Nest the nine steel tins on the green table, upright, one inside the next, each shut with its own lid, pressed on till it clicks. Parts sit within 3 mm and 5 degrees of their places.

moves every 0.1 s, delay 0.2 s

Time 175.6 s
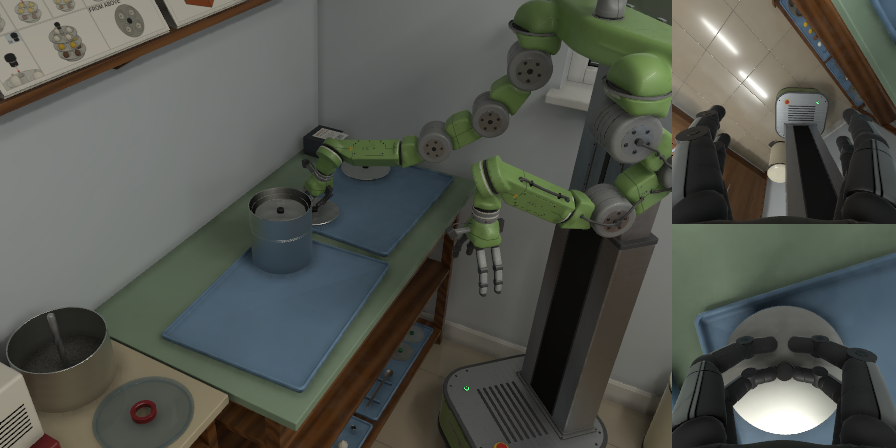C534 R482786697472591529572500569008t519487629i518511628m482516630r482485630e573711664 L585736549500600500473500596126t518574647i518426647m482426647r482574647e657700559

R501497500t500501500i500499500m500493497r500507497
R501495500i500498500m500492497r500508497
R501487499t500502499i500498499m500492496r500509496
R501478498i500497498m500491495
R499464495500499500500t500502499m500490495r500510495
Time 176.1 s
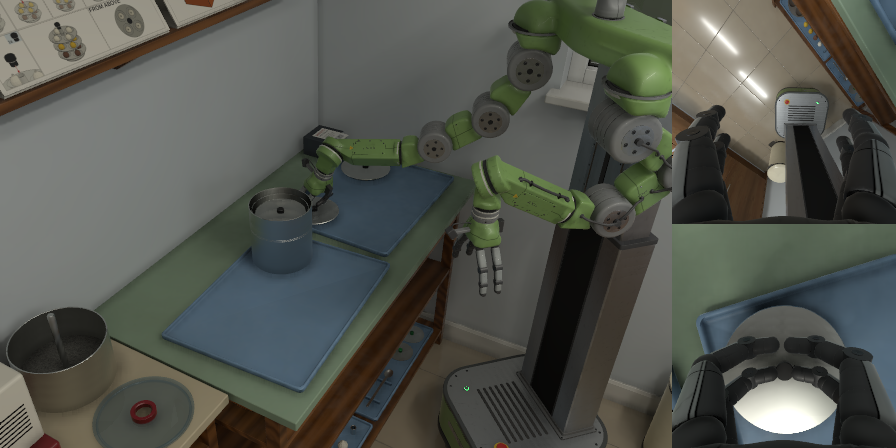C534 R482783697472591529572500569003t519489628i518507628m482516631r482485631e574711664 L585736549500600500473500596126t518574647i518426647m482426647r482574647e657700559

R498453491500498500500i500498499r500511495
R495445485500497500500i500499500r500510495
R493442480500497499500t500499501i500501501m500491496r500509496
R492441476500496499500t500497503i500507504m500496500r500503499
R491442473500495500500m500495500r500504499
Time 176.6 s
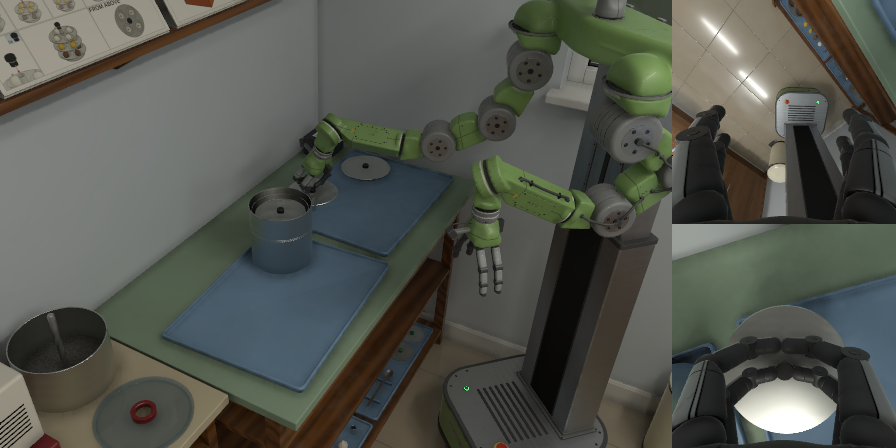C534 R479759691470591528569501572000t519490628i518505627m482516631r482485631e574707662 L585736549500600500473500596126t518574647i518426647m482426647r482574647e657700559

R489450469500495500500m500495499
R486458463500494499500i500502501m500494498r500505498
R484469455500492499500m500494497
R482478449500490500500m500493497r500506497
R480486445500489500500r500507497
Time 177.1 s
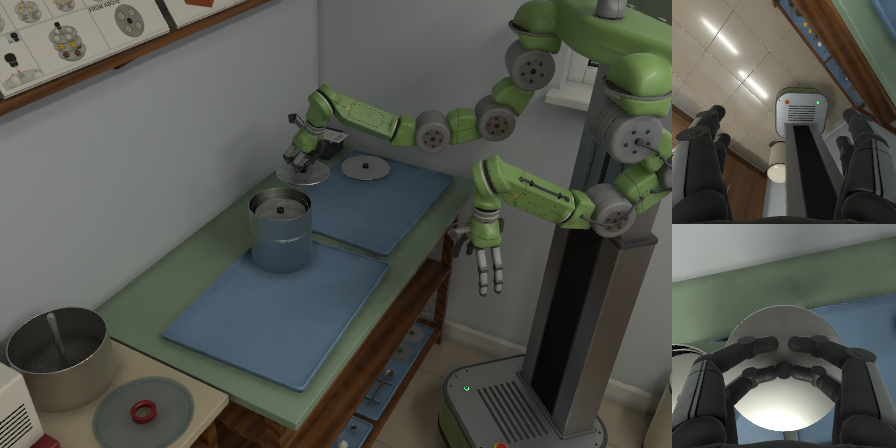C534 R472734672467591524560500580009t519488630i518512630m482515632r482485632e567697655 L585736549500600500473500596126t518574647i518426647m482426647r482574647e657700559

R480490443500490500500m500493496
R483494448500491500500m500492495r500508496
R485497456500492501500r500509496
R489504466499493501500m500491495r500509495
R493510476499495501500r500510495
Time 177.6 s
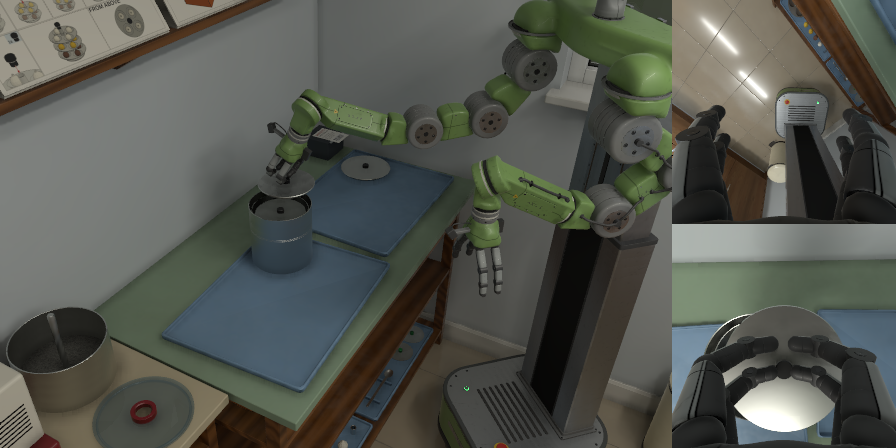C534 R461730644464591519545499589009t519487630i518512630m482515632r482485632e559688643 L585736549500600500473500596126t518574647i518426647m482426647r482574647e657700559

R497513487m500490494r500510494
R499511494r500511494
R501506498500499500500
R501500500m500489493r500512493
hold
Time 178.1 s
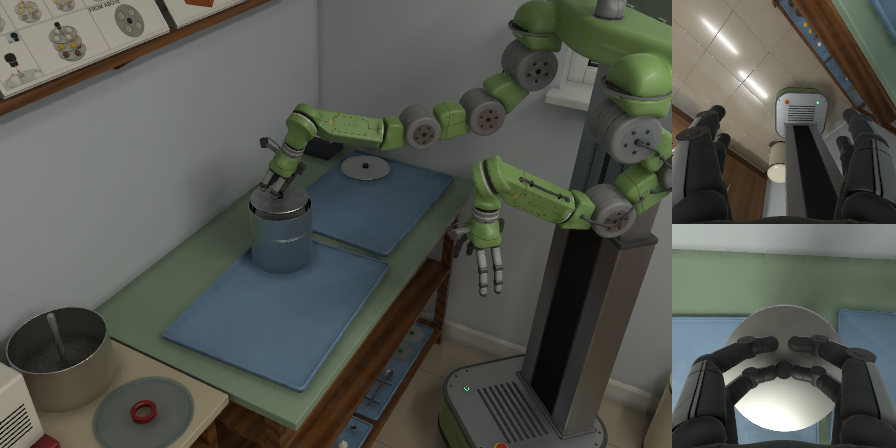C534 R459736637463591517541500591009t519487630i518512630m482515632r482485632e558688640 L585736549500600500473500596126t518574647i518426647m482426647r482574647e657700559

Rm500488492r500513492
hold
Rr500514492
Rm500487491r500514491
R502499501r500515491
Rm500486491
Rm500485491r500516490
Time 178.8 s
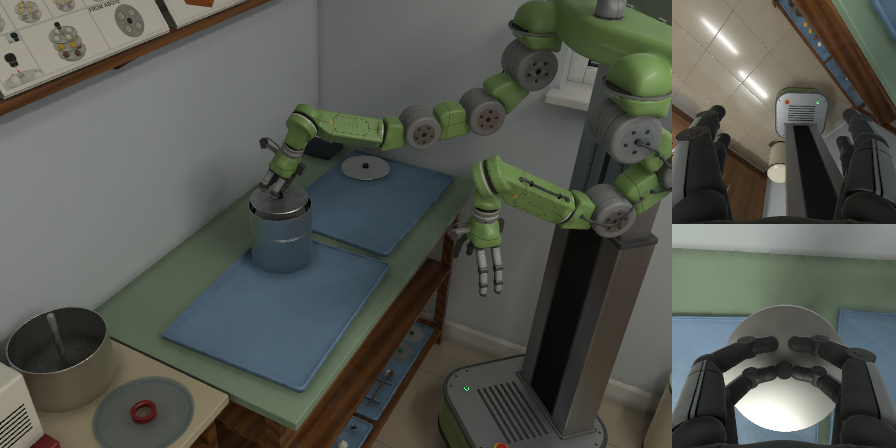C534 R459736637463591517541500591009t519487630i518512630m482515631r482485632e558688640 L585736549500600500473500596126t518574647i518426647m482426647r482574647e657700559

hold
hold
R501505499m500484490r500517489
R501511499m500483490
R502514499r500518488
R502513500
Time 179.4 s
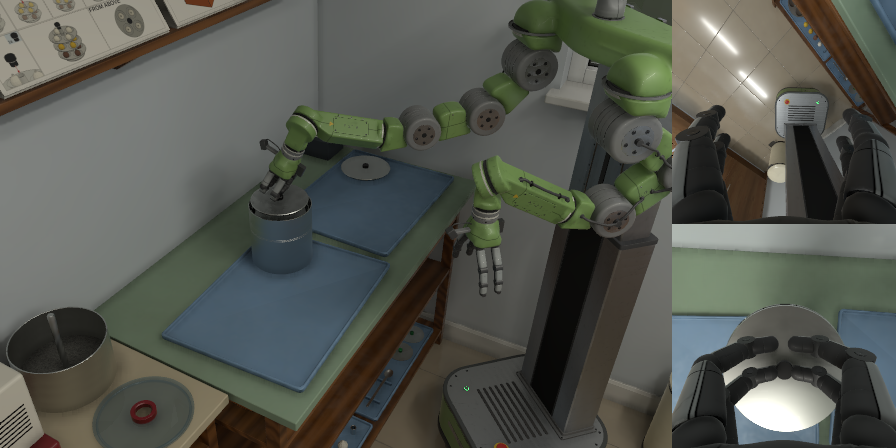C534 R459739637463591517541500591009t519487630i518512630m482515631r482485632e558689640 L585736549500600500473500596126t518574647i518426647m482426647r482574647e657700559

R502511500m500482489
R501508500r500519487
R501505500m500481489
R501505500m500480488r500520487
R501508500
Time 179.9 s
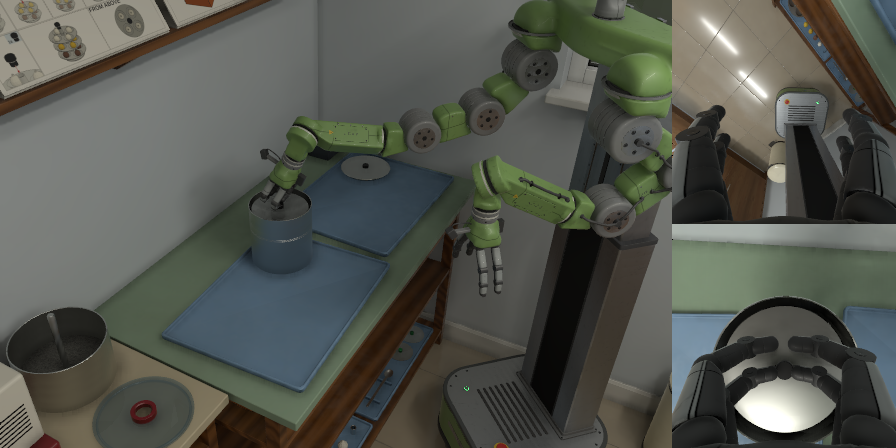C534 R459744636463591517541500591009t519487630i518512630m482515631r482485631e558690640 L585736549500600500473500596126t518574647i518426647m482426647r482574647e657700559

R501511501m500479488r500521486
R501514501
R501516501m500478487
R501519501m500477488r500522487
R501520501r500522487
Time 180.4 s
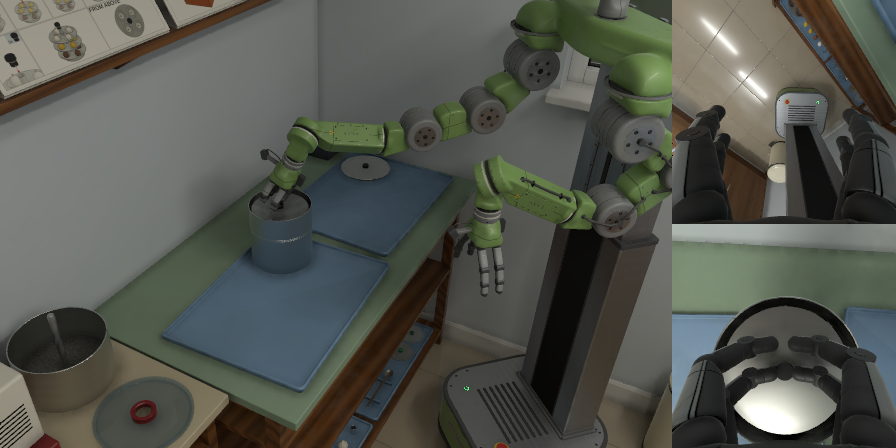C534 R459745636462591517541500591009t519487630i518512630m482516630r482485630e557690640 L586736549500600500473500596126t518574647i518426647m482426647r482574647e657700559

R501520501m500475488
R501519501500500499500
R502515501m500474489r500523488
R502509501m500473489
R502504501m500473488r500524487
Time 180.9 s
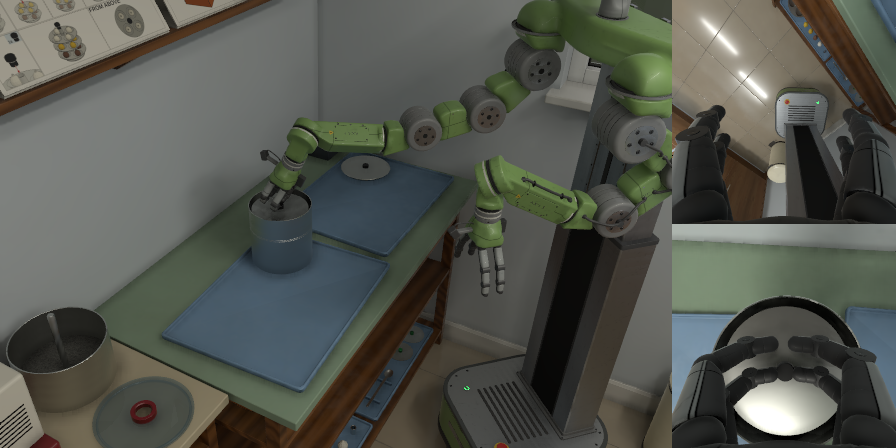C534 R458745636462591516540501592009t519487630i518512630m482516630r482485630e557689640 L586736549500600500473500596126t518574647i518426647m482426647r482574647e657700559

R502500500m500472487
R502500500r500525486
Rr500526484
Rm500473484
Rr500526482
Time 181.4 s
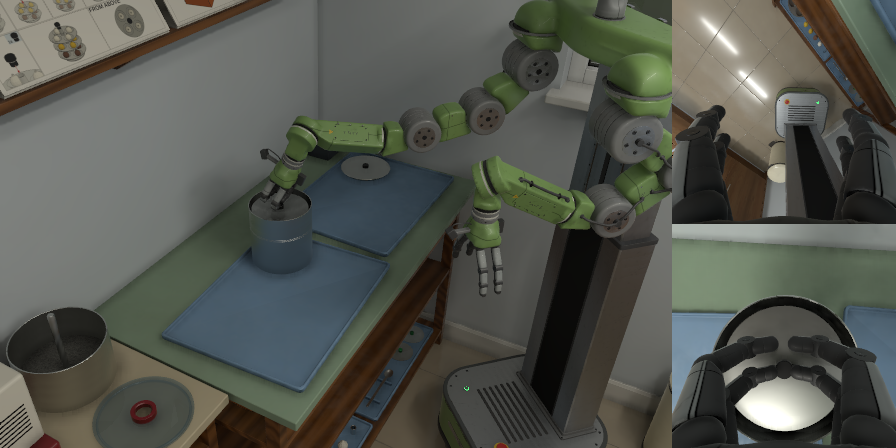C534 R459744636463591516540500591009t519487630i518512630m482514633r482485633e558690641 L585736549500600500473500596126t518574647i518426647m482426647r482574647e657700559

Rm500473482
R501500500r500527481
R501498500m500473481r500527480
R501497500m500473480r500527479
hold
Rm500473479r500527478
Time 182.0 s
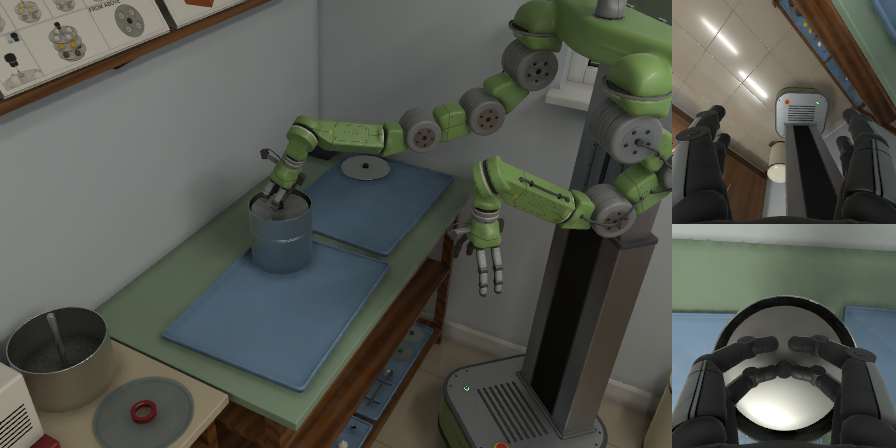C534 R459744636463591517540500591009t519487631i518512630m482514633r482485633e558690640 L585736549500600500473500596126t518574647i518426647m482426647r482574647e657700559

Rm500473478r500527477
Rt500502500i500497500m500482488r500518488
R501498500t500504500i500495500m500492495r500508495
R501499500t500504500m500495497r500505497
R501500500t500504500i500495500m500496497r500504497
Rt500503500i500496500
Rt500503500m500497498
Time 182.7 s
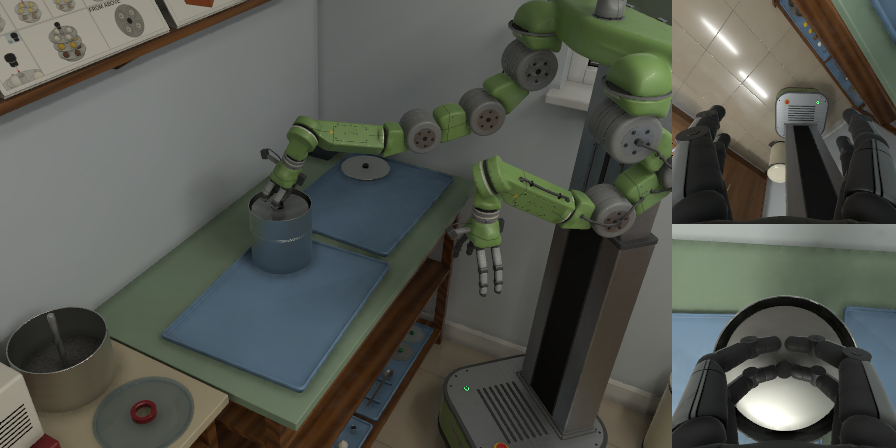C534 R459744636463591517540500591000t519491630i518508630m482515633r482485633e558690640 L585736549500600500473500596126t518574647i518426647m482426647r482574647e657700559

Rt500499499i500499499m500496497
Rt500500499i500498498m500494497r500506497
Rt500496499i500502498m500497497r500502497
R502498500499501500500t500490501i500511500m500504498r500496498
Rt500486501i500517501m500508499r500492499
Rt500489501m500509500r500492500
Rt500494499m500505500
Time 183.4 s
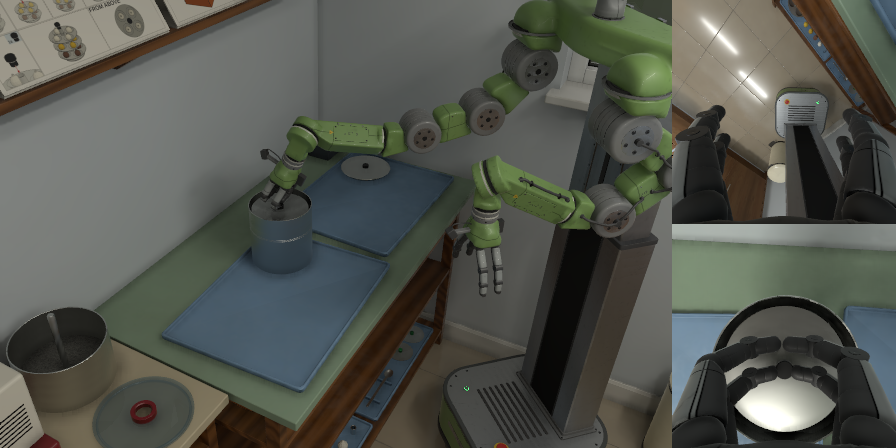C534 R459744636463591516541501591011t519485631i518512630m482516631r482484631e558690641 L585736549500600500473500596126t518574647i518426647m482426647r482574647e657700559

Rt500498500
Rt500499500
R501498501
R502493501i500501500m500501500r500499500
R503486502
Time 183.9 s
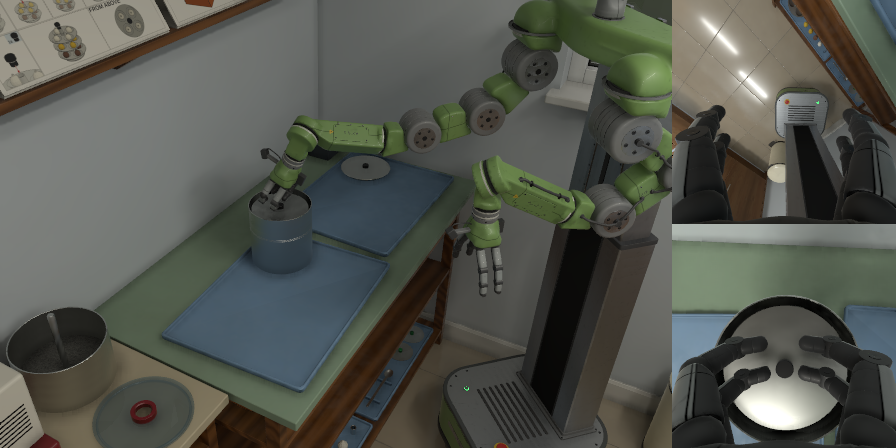C534 R459744636463592516541501591031t519476631i518523631m482523631r482477631e558690641 L585736549500600500473500596126t518574647i518426647m482426647r482574647e657700559

R505481508500501500500
R509481515500503500500
R513488525500505500500
R518497535500507500500
R523505547501510500500
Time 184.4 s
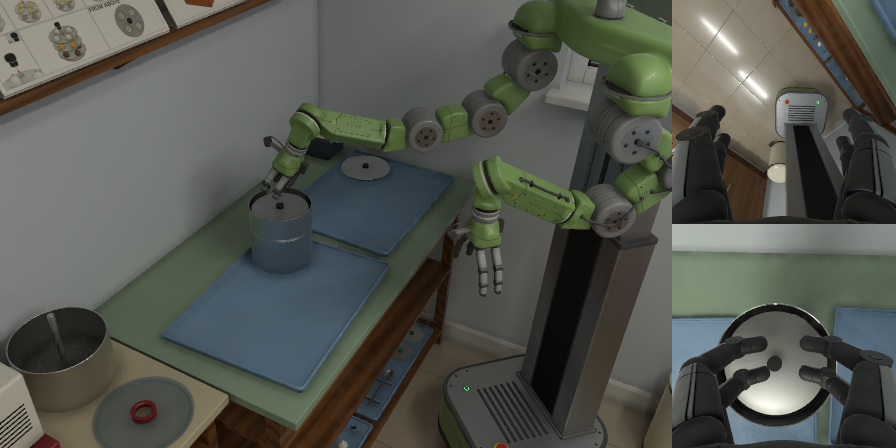C534 R462736643463591517545501589032t519476631i518524631m482524631r482476631e561692644 L585736549500600500473500596126t518574647i518426647m482426647r482574647e657700559

R527509555501512499500
R529512558500512499500
R529513559500512500500
R530515559501512499500
R529516558501512499500
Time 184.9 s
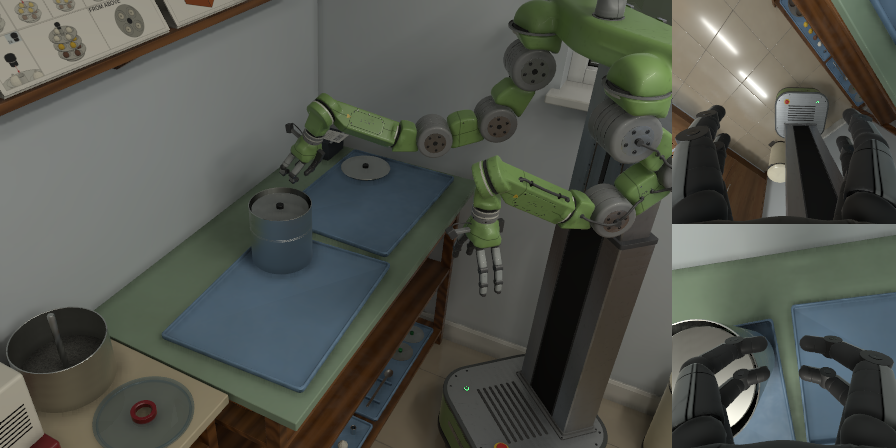C534 R476741672467591524562501578032t519476631i518524631m482524631r482476631e572702655 L585736549500600500473500596126t518574647i518426647m482426647r482574647e657700559

R529518557500512500500
R529518556500512500500
R530518556501512499500
R530518556501512499500
R530519556501512500500
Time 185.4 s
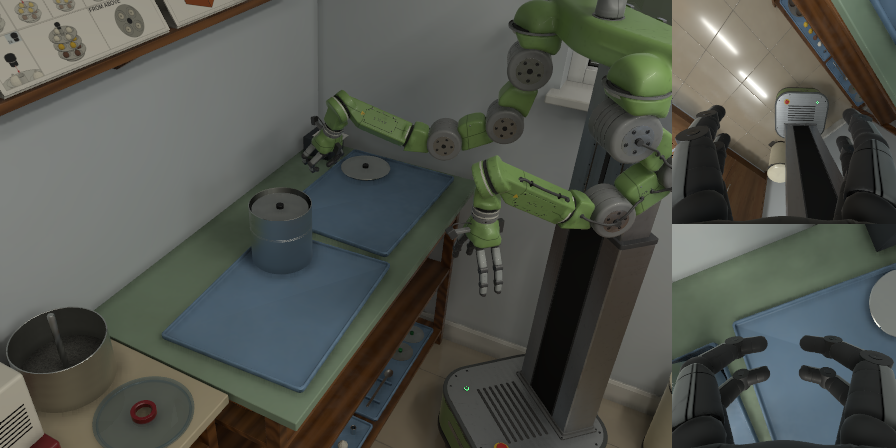C534 R492751704474592531578501563032t519476631i518524631m482524631r482476631e581709665 L585736549500600500473500596126t518574647i518426647m482426647r482574647e657700559

R530519556501511500500
R530519555501511500500
R530518555501512500500
R531518555501512500500
R531518555501512500500
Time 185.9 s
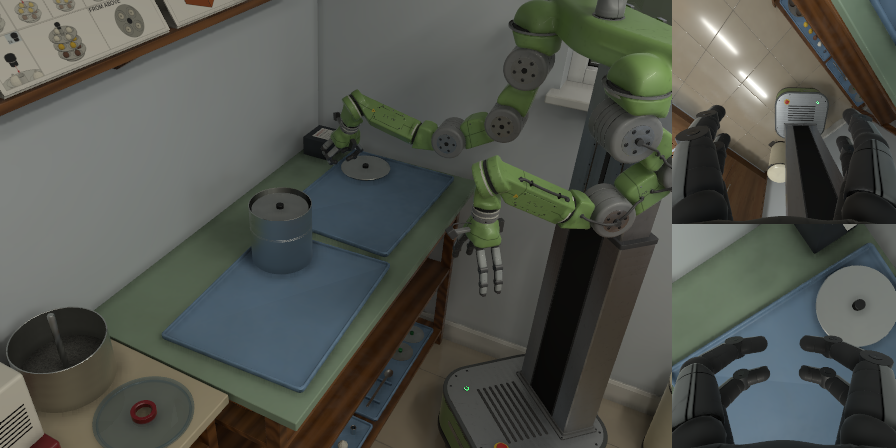C534 R508762735482592536590500544032t519476631i518524631m482524631r482476631e587712676 L585736549500600500473500596126t518574647i518426647m482426647r482574647e657700559

R530518554501512500500
R530517553501511500500
R526518546501509501500
R521519537501508501500
R515522525501506500500
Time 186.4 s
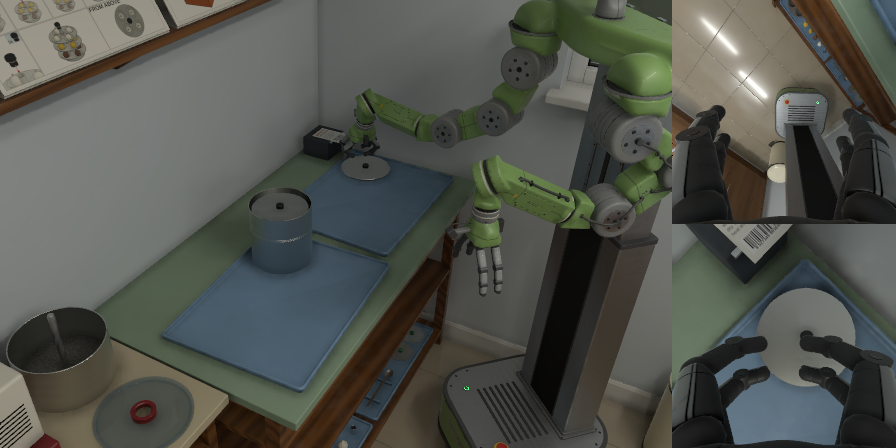C534 R524773764490592539597500525032t519476631i518524631m482524631r482476631e588710688 L585736549500600500473500596126t518574647i518426647m482426647r482574647e657700559

R509524515501503500500
R504520506
R501513501
R500507499500500501500
R501504499
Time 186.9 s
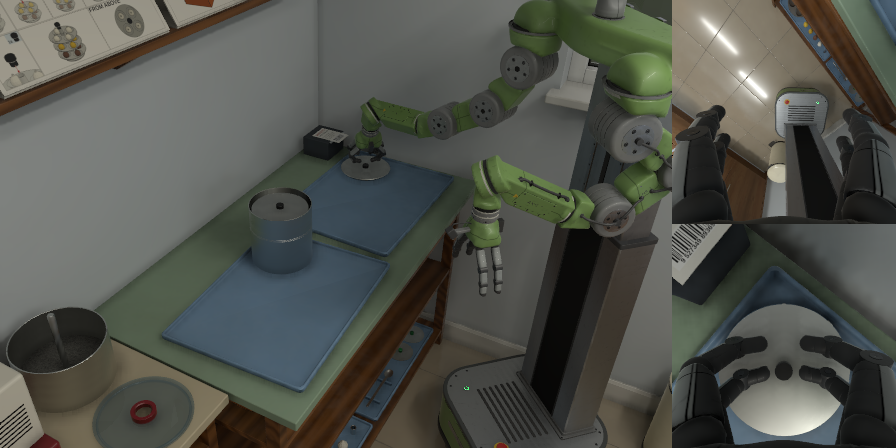C534 R528784773492591540598500519032t519476631i518524631m482524631r482476631e586708694 L585736549500600500473500596126t518574647i518426647m482426647r482574647e657700559

hold
R501499499
hold
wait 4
R501498498
hold
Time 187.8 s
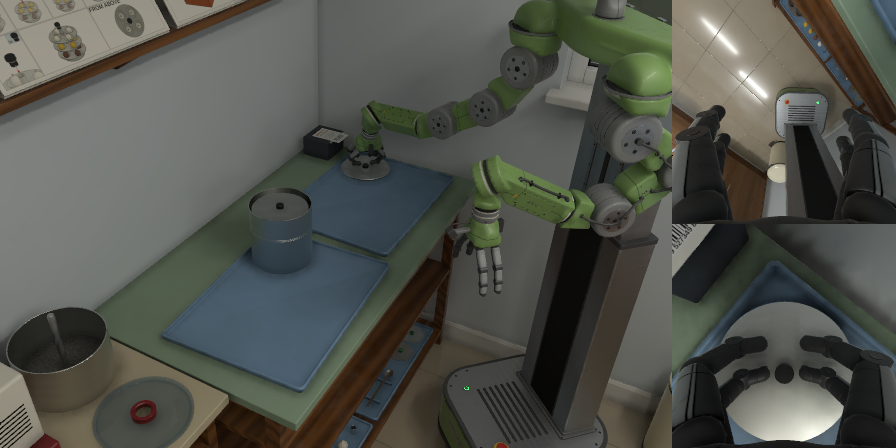C534 R528786773492591540598501519032t519476631i518524631m482524631r482476631e586708695 L585736549500600500473500596126t518574647i518426647m482426647r482574647e657700559

R501499499
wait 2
R501499499t500506500i500494500m500494500r500506500
Rt500511500i500488500m500489500r500512500
R501499498t500503498i500494498m500495498r500505498
Rt500498499i500498499m500499499r500501499
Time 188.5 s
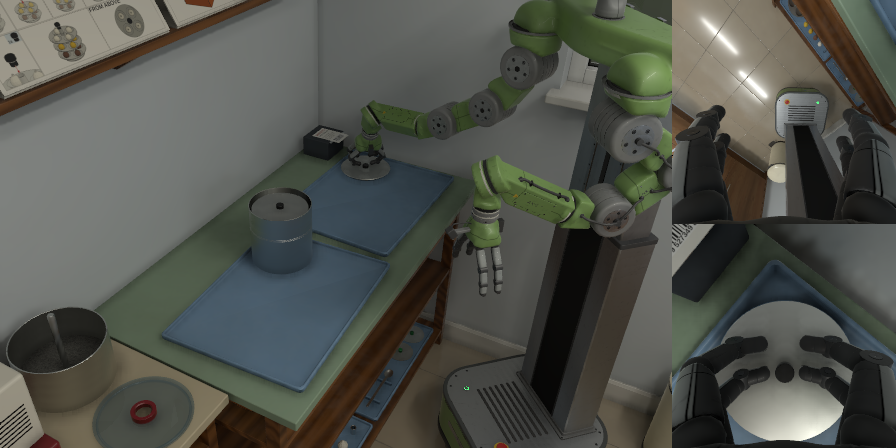C534 R528786772492591540598501519025t519480631i518521631m482521631r482479631e586708694 L585736549500600500473500596126t518574647i518426647m482426647r482574647e657700559

Rt499500500i500497500m500499500r500504500
Rm500501501r500504501
Rt500504500
Rt500501499i500498499m500498499r500502499
Rt500502498i500495497m500494497r500506497
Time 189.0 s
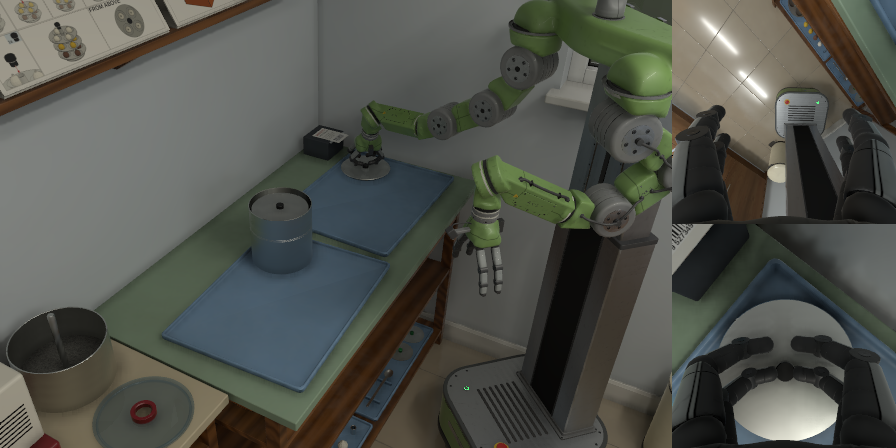C534 R528786772492591540598501519014t518484631i518513631m482517631r482485631e586708694 L585736549500600500473500596126t518574647i518426647m482426647r482574647e657700559

hold
Rt500502499i500496498m500493498
Rt500502500i500497499m500493497r500507496
R502498500t500502500m500492497r500508496
R501495500t500502499i500497499m500491496r500509495
R500484498t500502499m500490496r500510495
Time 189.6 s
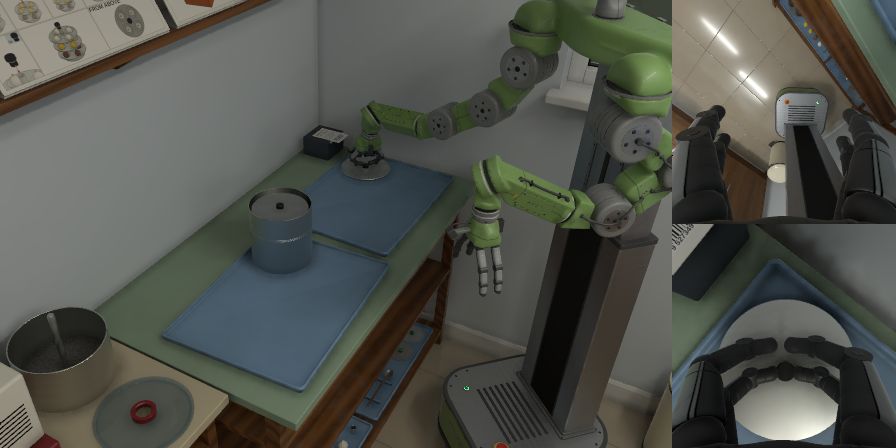C534 R528786772492591540598501519005t518487629i518507628m482517630r482485631e586708694 L585736549500600500473500596126t518574647i518426647m482426647r482574647e657700559

R499474495t500502499i500497498m500489495r500511494
R495469488500498500500t500502499m500489494r500512494
R490467479500496500500i500499499m500489494r500511494
R483470466500493499500t500499500i500501500m500491495r500509495
R476474455500490499500t500498503i500508504m500495499r500502499
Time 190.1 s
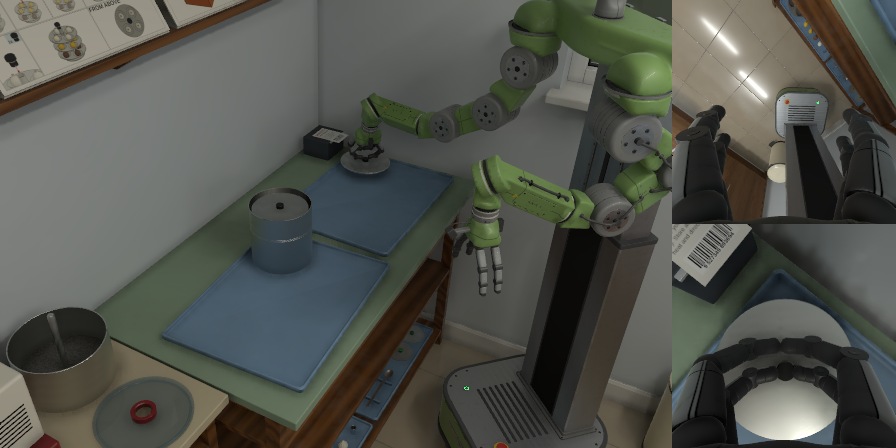C534 R527775769491591540598501521000t518490627i518504626m482517631r482486631e588710690 L585736549500600500473500596126t518574647i518426647m482426647r482574647e657700559

R472475448500489500500m500494499r500503499
R470475444500489500500m500493499
R470475443500488500500r500504499
R471474443499488500500i500501501m500493498r500505499
R471474443499488500500m500493497r500506498
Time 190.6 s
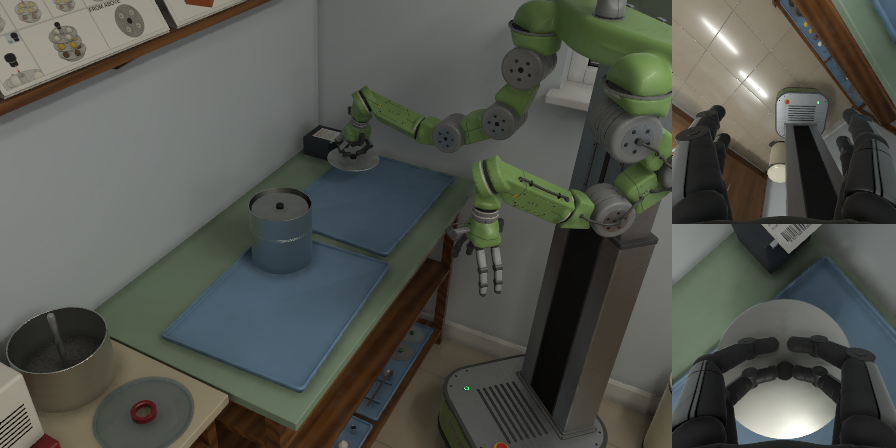C534 R512761743484591538592500539008t518488630i518512630m482515632r482485632e587712677 L585736549500600500473500596126t518574647i518426647m482426647r482574647e657700559

R470474442499488500500m500492496r500507496
R470475442499488500500r500508496
R471475442500488500500r500508495
R472474442500488500500m500491495r500509495
R472474442499488500500
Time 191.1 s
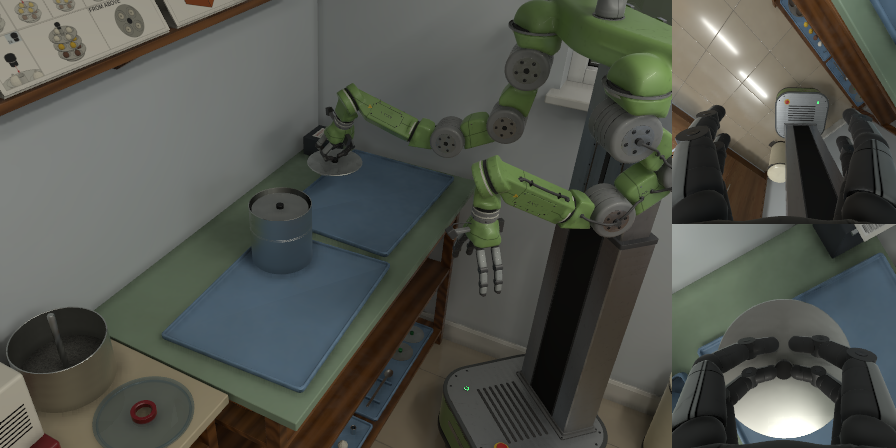C534 R496748712476591534581500558009t518488630i518512631m482515633r482484633e582708667 L585736549500600500473500596126t518574647i518426647m482426647r482574647e657700559

R472476442499488500500m500490494r500510494
R472480441499488500500r500511493
R471483440500488500500m500490493
R472486440500487500500m500489493r500512493
R472488440499487500500m500488492r500512493
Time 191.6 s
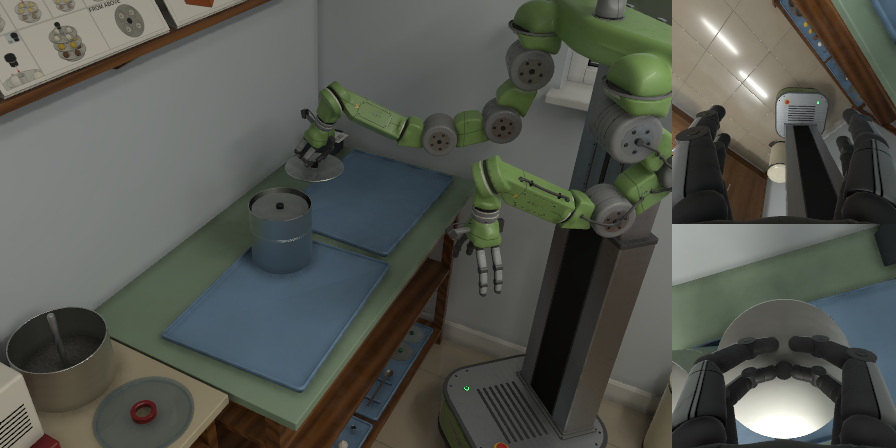C534 R479736680469591527566500575009t518488630i518512631m482515633r482484632e571700656 L585736549500600500473500596126t518574647i518426647m482426647r482574647e657700559

R472489440499488501500r500513492
R474491445499489501500
R478494451499489501500m500487491r500514491
R483501462500491501500m500486491
R489508473500494501500r500515491
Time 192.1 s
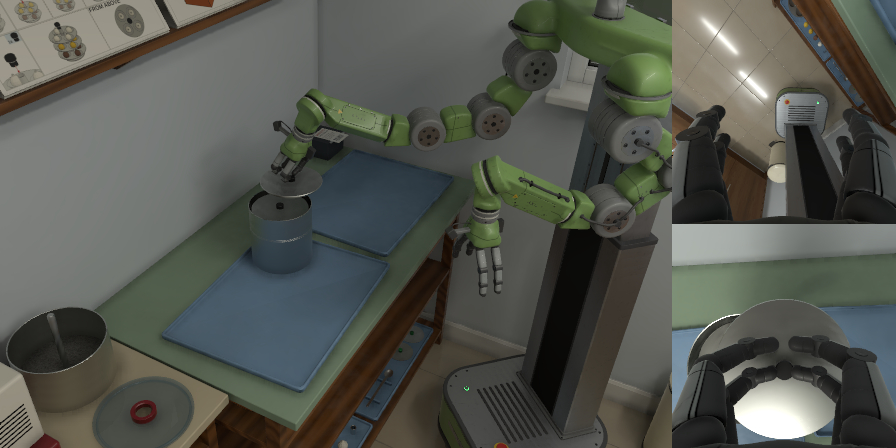C534 R464731648465591520548499588009t518488630i518512631m482515632r482485632e560689644 L585736549500600500473500596126t518574647i518426647m482426647r482574647e657700559

R494512485499497501500m500485490
R498511493
R500507499m500484490r500516490
hold
Rm500483489r500517489
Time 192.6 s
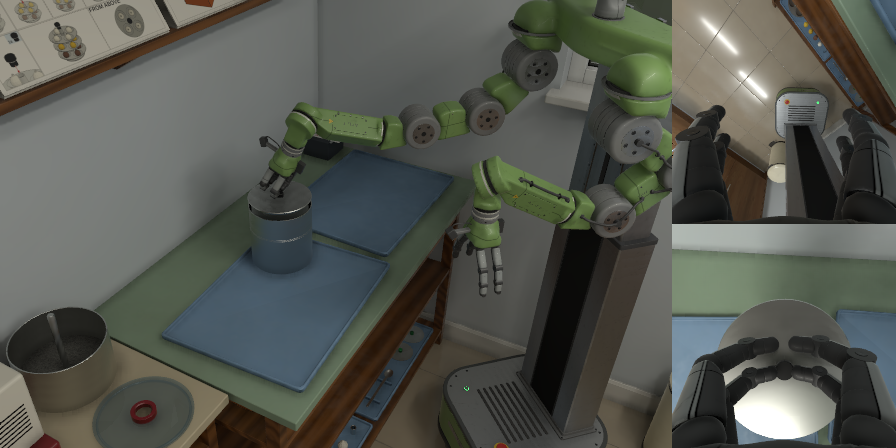C534 R459736637463591517541500591009t518488630i518512631m482516632r482485632e558687640 L585736549500600500473500596126t518574647i518426647m482426647r482574647e657700559

R502499500500499500500m500482489
Rr500518489
Rm500481488
R501498501r500519488
Rm500480487
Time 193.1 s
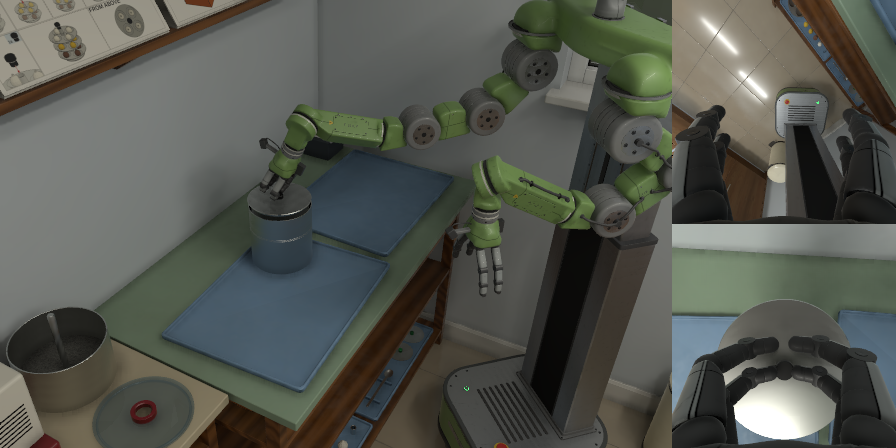C534 R459736637463591517540500592009t518488630i518512631m482516632r482485632e558688641 L585736549500600500473500596126t518574647i518426647m482426647r482574647e657700559

R502500500r500520487
R502504500m500479487
R502506500m500479486r500521487
R502506500r500521486
R502505500m500478485
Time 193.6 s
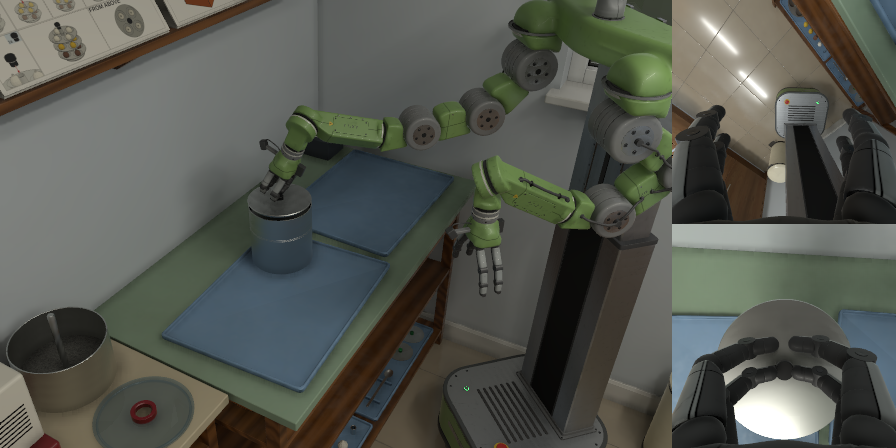C534 R459738637463591517540500592009t518488630i518512631m482516632r482485632e558688641 L585736549500600500473500596126t518574647i518426647m482426647r482574647e657700559

R501504500r500522485
R501504500m500477485
R501504500m500477484r500523485
R501505501m500476484
R501508501r500524484
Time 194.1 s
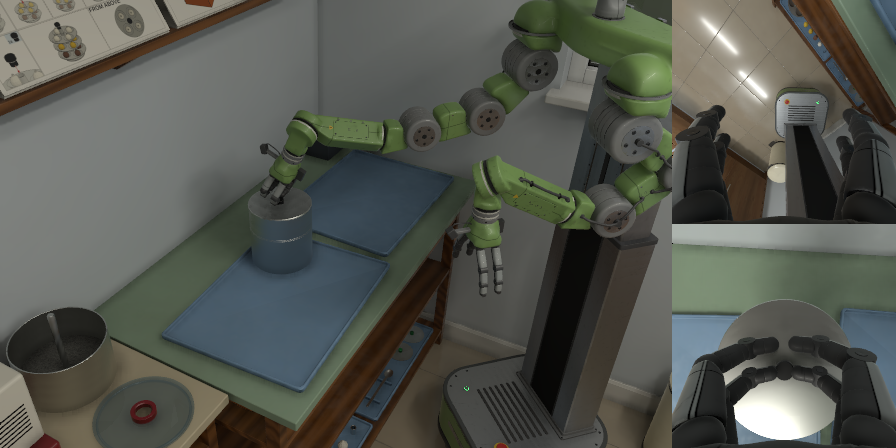C534 R459740637462591517540500592009t518488630i518512631m482516631r482485632e558689641 L585736549500600500473500596126t518574647i518426647m482426647r482574647e657700559

R501510501m500475484
R501512501m500475483
R500515501m500474483r500525483
R500517501
R501519502m500472483r500526483
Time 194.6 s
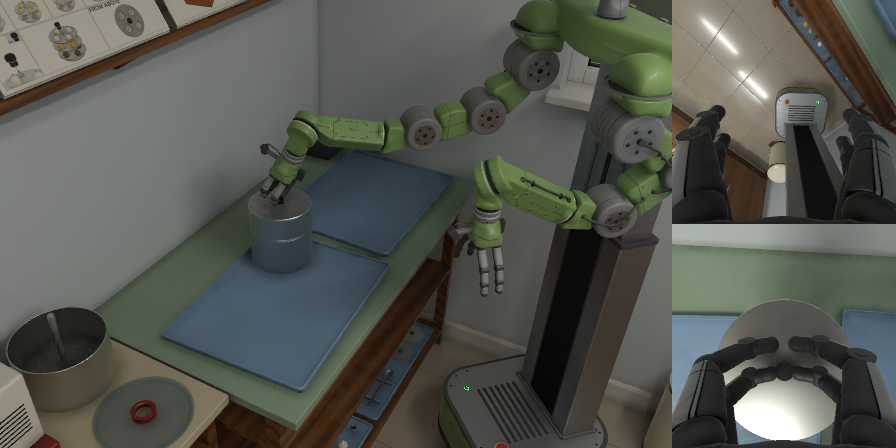C534 R458741637462591516540500592009t518488630i518512631m482516630r482485630e557689641 L586736549500600500473500596126t518574647i518426647m482426647r482574647e657700559

R500520502
R500521502m500471484
Rr500527484
R501518501r500528484
R501512501m500471485
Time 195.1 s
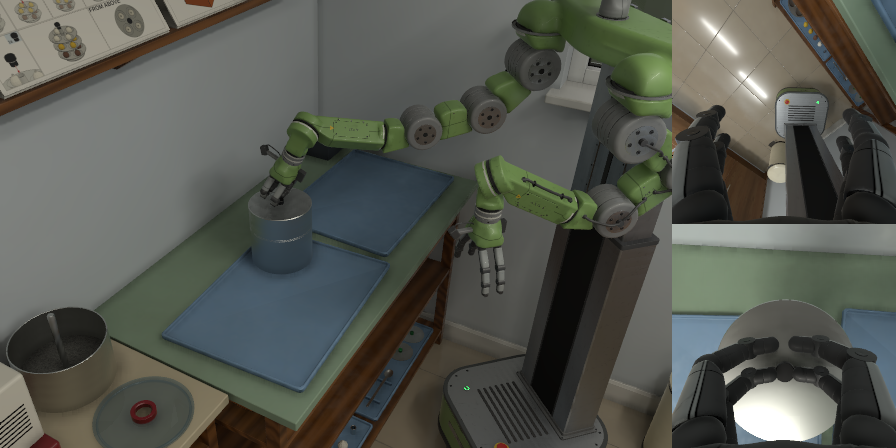C534 R458741637462591516540501592009t518488630i518512631m482517629r482484630e557688641 L586735549500600500473500596126t518574647i518426647m482426647r482574647e657700559

R501507501m500471485r500528484
R502501501r500528484
R502499501m500472485
hold
Rm500472483
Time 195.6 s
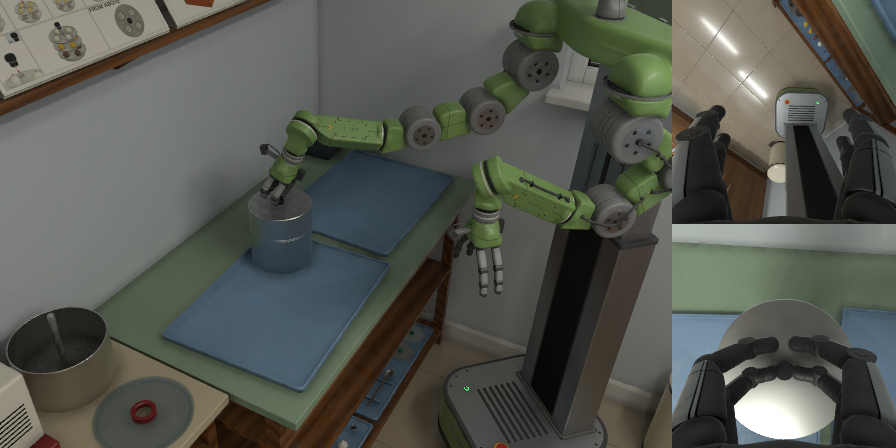C534 R459741637463592516540500592009t518488630i518512631m482516632r482485632e558689641 L585736549500600500473500596126t518574647i518426647m482426647r482574647e657700559

Rm500472482r500527481
Rr500527480
R501500501m500472481
R501497500m500472480r500528479
R501495500
Rm500472479r500528478
